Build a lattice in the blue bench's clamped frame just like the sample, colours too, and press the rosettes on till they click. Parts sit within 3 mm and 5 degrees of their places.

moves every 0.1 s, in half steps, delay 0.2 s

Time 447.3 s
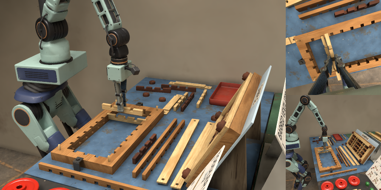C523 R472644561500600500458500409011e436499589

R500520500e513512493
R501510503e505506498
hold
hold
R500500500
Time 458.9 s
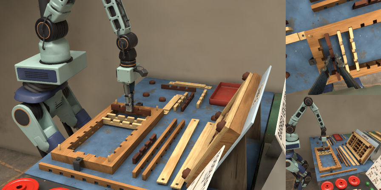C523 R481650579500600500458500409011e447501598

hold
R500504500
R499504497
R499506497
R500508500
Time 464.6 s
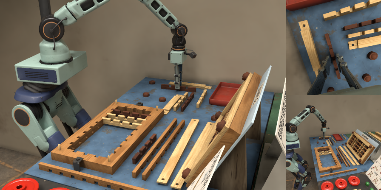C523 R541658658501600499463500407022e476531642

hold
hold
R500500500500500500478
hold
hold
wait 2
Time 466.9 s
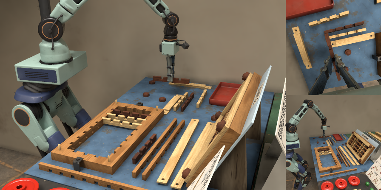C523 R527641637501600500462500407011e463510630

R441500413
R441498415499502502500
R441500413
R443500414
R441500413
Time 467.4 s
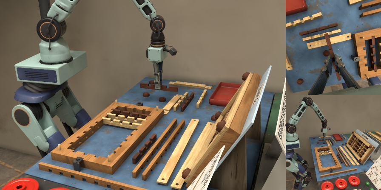C523 R510640613501600499461500408011e455503618

R441500415500502500500
R441498415
R441498415
R441500413499502502500
R441502413
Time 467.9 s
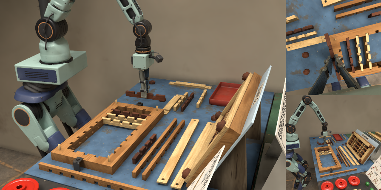C523 R492640587501600500460500408011e446498606

R441500413
R441498415
R443498414
R443500414499502502500
R444506417
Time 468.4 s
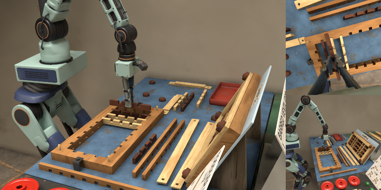C523 R476640563500600500459500409011e438497594

R454518433
R469528455
R485530476498502499500
R495526493
R499518502
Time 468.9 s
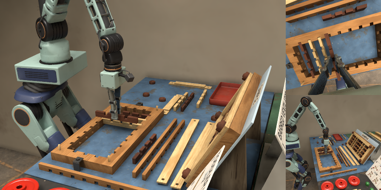C523 R467646549500600500458500409011e435501583

R502510501
hold
hold
hold
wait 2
R500504500
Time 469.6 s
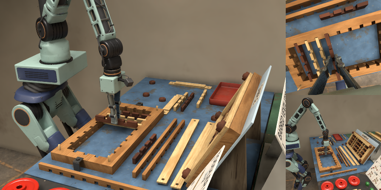C523 R467648549500600499458500409011e436503582

R500508500
R500508500
R500506500
R500506500
hold
R499504502
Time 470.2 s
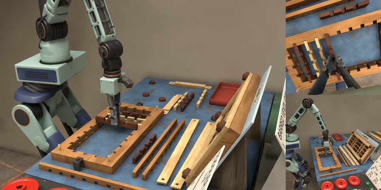C523 R467650549500600499458500409011e437504581

R499504502
R500504500
R499504497
R498506499
R500508500
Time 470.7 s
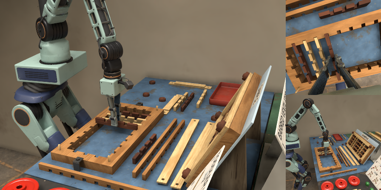C523 R467651549500600499458500409011e438504580

R500514500
R500518500
R500518500
R500512500
R500508500
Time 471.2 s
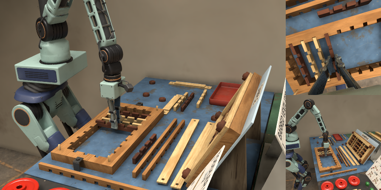C523 R467655549500600499458500409011e440507578

R500506500
hold
hold
R500502500500500500511
hold
hold
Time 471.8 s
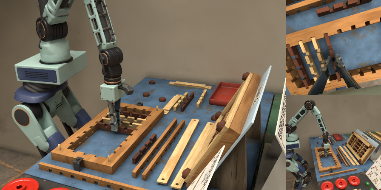C523 R467656549500600499458499409011e440508578

hold
R500492500
R500480500
R504458505500498500492
R511432510500494500500
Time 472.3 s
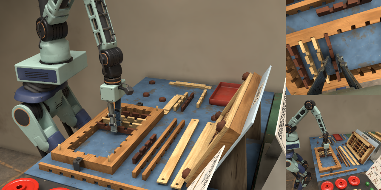C523 R467655549500600499458499409022e439506579

R525434522500484500500
R543460538502472501500
R556486549501464503500
R562496555499462502500
R559500556500464500500
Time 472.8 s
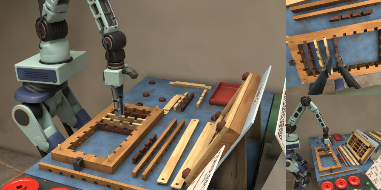C523 R474642556500600500473500404014e437500588

R560502554501462498500
R561502552501462498500
R560500554500462500500
R560500554500464500500
R560500554501464498500
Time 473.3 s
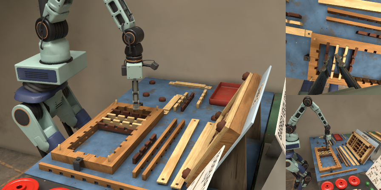C523 R491642571500600499508499400014e444502593

R558500553501464498500
R558500553500462500500
R560500554500462500500
R560500554500464500500
R559500556503464499500
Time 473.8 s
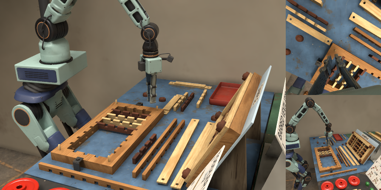C523 R507642586500600499543499410014e452506597

R560500554501462498500
R561500552501462498500
R560500554500464500500
R560502554500464500500
R560502554501462498500
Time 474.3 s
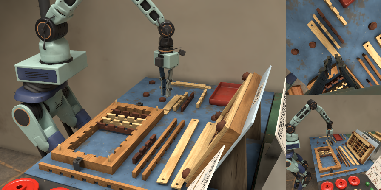C523 R524642601500600500572500430014e461513600

R556506549501466498500
R548516543501472498500
R533526531501480498500
R514530512499490497500
R504524502
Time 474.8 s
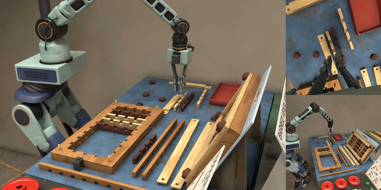C523 R539646614500600500590500457014e470523604

R500514500
R499506497
R498502499
hold
hold
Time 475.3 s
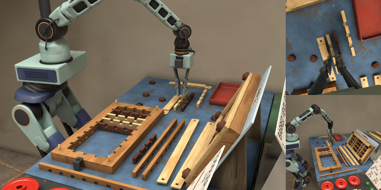C523 R539649615501600499591499458014e471524604

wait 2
R500510500
R500520500
R502522501
R502518501
R500514500
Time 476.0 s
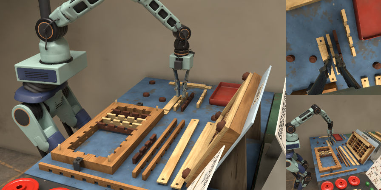C523 R540652615501600499591499458014e473526604

R500510500
R500510500
R500512500
R499514502
R499514502
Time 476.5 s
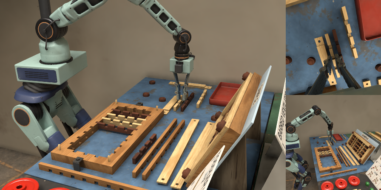C523 R540655615501600499591499458014e474528604

R500512500
R500508500
hold
hold
R498500499500500500486
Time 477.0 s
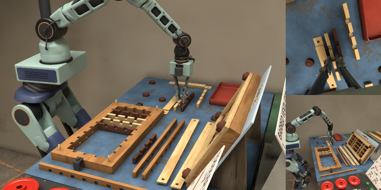C523 R540658615501600499591499458014e475530604

hold
hold
hold
hold
hold
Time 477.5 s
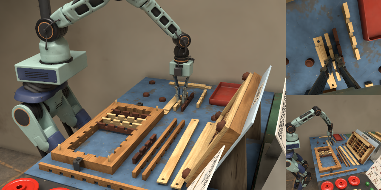C523 R539658615501600499591499458011e475530604

R500486500
R500470500
R498446499
R495428493501504503500
R475430471501514503500
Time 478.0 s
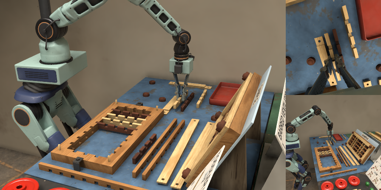C523 R539652615501600499591499458011e472525604

R453450448500524500500
R440474433500532500500
R434492427501534503500
R431500424501536503500
R430500423500536500500
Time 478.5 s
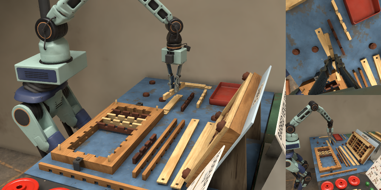C523 R525641599500600500576500435011e460513599

R431500426500536500500
R431500426499536502500
R433500425499536502500
R431500424499536502500
R433500425499534502500
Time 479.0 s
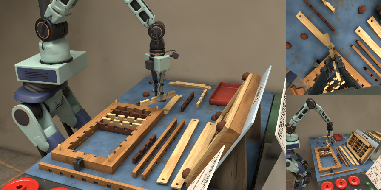C523 R506641578501600500550499413011e449506592

R431500424499536502500
R432498426500536500500
R431500426500536500500
R431500424499536502500
R431500424499536502500
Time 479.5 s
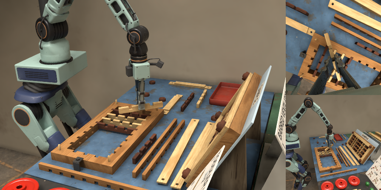C523 R486641557500600500517500401011e440502586

R431500424499536502500
R431500424500534500500
R431500426500534500500
R431500426499536502500
R433500425497536501500
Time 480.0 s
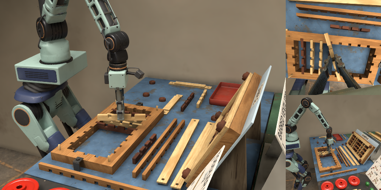C523 R469641538500600500487500401011e432502578

R437504427498534499500
R446516440500528500500
R462528460500520500500
R482530479497510501500
R494526495
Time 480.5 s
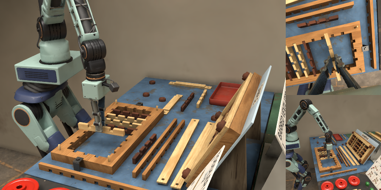C523 R454644520500600500459500409011e427506570

R500518500
R502510501500500500500
hold
R500500500
hold
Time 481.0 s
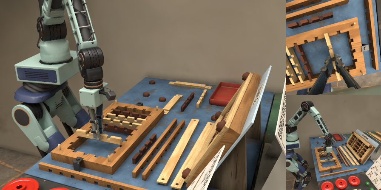C523 R453648520500600499458499409011e428509568

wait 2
R500504500
R499508502
R500508500
R500508500
R500506500
R500504500
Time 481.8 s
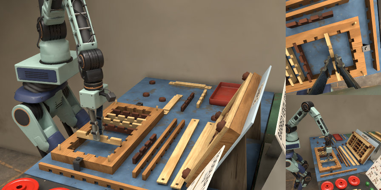C523 R453650520500600499458499409011e428510567

R500504500
R500504500
R500504500
R498504499
R498504499
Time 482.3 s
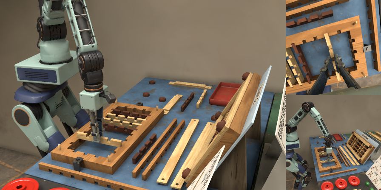C523 R453651520500600499458499409011e429511566

R500508500
R502514501
R502518501
R500518500
R500514500
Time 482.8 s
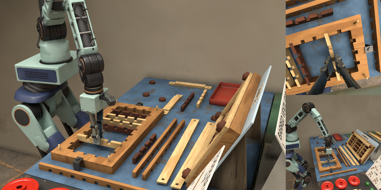C523 R453655520499600499458499409011e429512565

R500508500
R500506500
hold
hold
R500502500500500500511
hold
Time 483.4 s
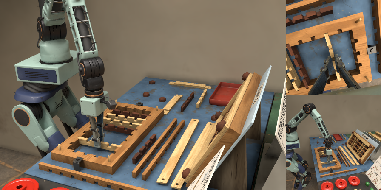C523 R453656520500600499458499409011e430514563

hold
hold
R500494500
R500482500
R503462504500502500500
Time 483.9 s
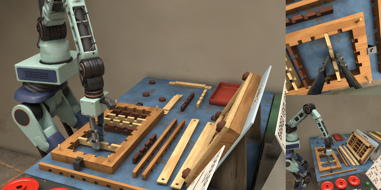C523 R453657520500600499458499409022e430514564

R507438508500504500500
R524436524500510500500
R548454547502522501500
R565478565502532501500
R573494572500536500500
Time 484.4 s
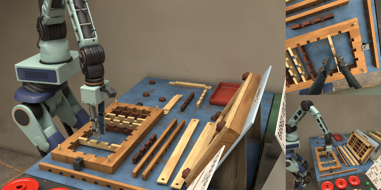C523 R456644523500600499453499412022e430505573

R573500572500534500500
R573500572502534501500
R575500573500536500500
R573500572500534500500
R571500571500534500500
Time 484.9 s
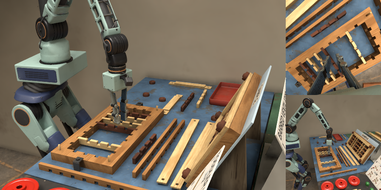C523 R477642543500600499426499432022e443503587

R573500572501536498500
R574502575500536500500
R572502574500534500500
R573500572500534500500e532512542
R573500572501534498500e531514543
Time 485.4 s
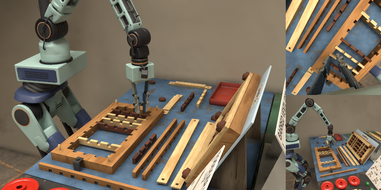C523 R497642563499600499408499460022e454506601

R571500571501534498500e533518549
R573500572500536500500e534520552
R573500572500534500500
R573500572501534498500
R573500572501536498500
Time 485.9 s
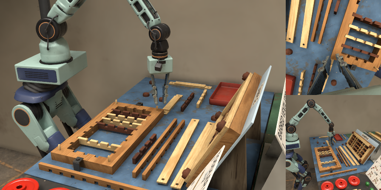C523 R519642585499600499400499496022e463511615

R573500572498534499500
R573502572500534500500
R573502572501534498500
R564508563501532498500
R554518553498526499500
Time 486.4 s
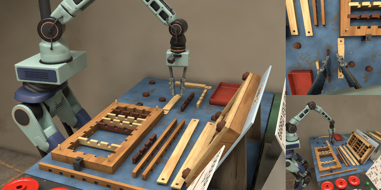C523 R537642603499600500403500526022e472521628

R534526534498516499500
R513528514501506498500
R504522502
R501512498
R500506500
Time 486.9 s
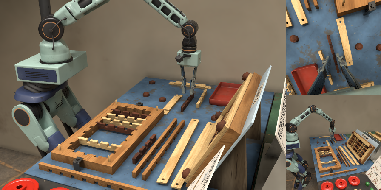C523 R547648613500600499409500541022e477530633

hold
hold
hold
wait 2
R500510500
R498520499
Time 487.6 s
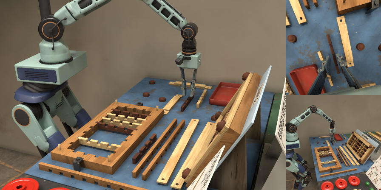C523 R547649613500600500409500541022e477530633

R497530501
R499532502
R502528501
R500522500
R500514500
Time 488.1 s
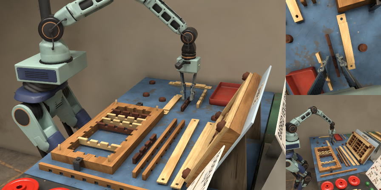C523 R547655614500600500409500541022e479534633

hold
R500502500
R498500499500500500478
hold
hold
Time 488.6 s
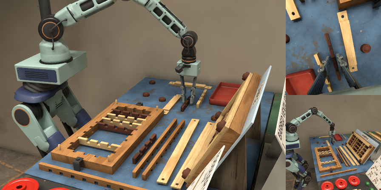C523 R547658614500600500409500541022e479535632

hold
hold
hold
hold
hold
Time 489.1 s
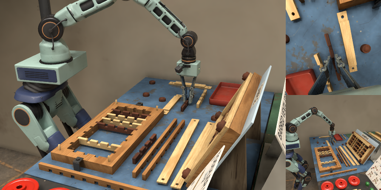C523 R547658613500600500409500541011e479535632

R500488500
R500472500
R500446500
R496428495500496500500
R474432477500486500500
R451448459499474502500
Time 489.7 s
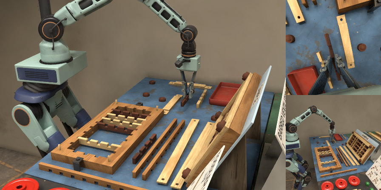C523 R546645613501600499408501539011e476528633

R440472446499468502500
R435492443502466501500
R433500443501464503500
R432498440499464502500
R433500443499466502500
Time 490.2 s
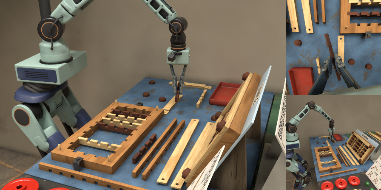C523 R529640597501600499400501508011e467514624

R433500443500466500500
R432500440500464500500
R434498441502464501500
R433500443501464503500
R433500443499466502500
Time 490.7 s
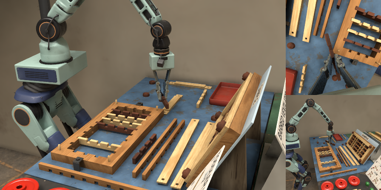C523 R512640583501600500403501477011e458507611

R432500440499466502500
R433498443500464500500
R433500443500464500500
R431500442499464502500
R432500440499466502500
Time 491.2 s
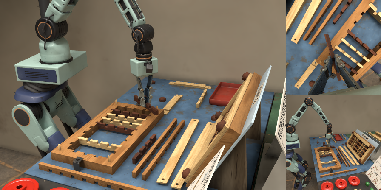C523 R493640567501600499416500446011e449502599

R434500441502466501500
R433498443502464501500
R434498441500464500500
R433500443500466500500
R435506443499466502500
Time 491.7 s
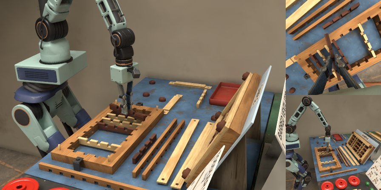C523 R475640550500600500439500421011e438500588

R449518455499472502500
R465528468500480500500
R481530484498490499500
R494526495
R499518502
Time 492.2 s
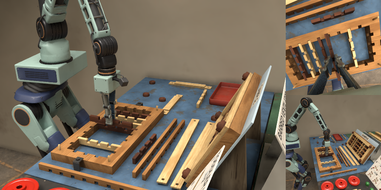C523 R462645539500600500458500409011e432503578

R502508501
hold
hold
R500500500
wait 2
R500504500
R500508500
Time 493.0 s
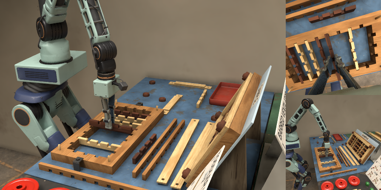C523 R462648539500600499458499409011e434504577

R501508498
R501506498
R500504500
R500504500
R501504503
